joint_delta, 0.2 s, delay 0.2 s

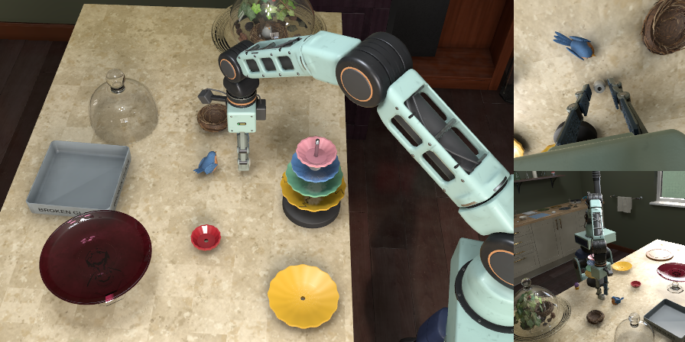R joints 28 56 -4 69 4 56 -46, 570 -316 41, 0 0 -100, 24 -97 0, 40. Torso joints 441. Base. Camera 304 623 1143, 16 -62 -77, -97 -24 0

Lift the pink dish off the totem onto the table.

R484407470549519546605500
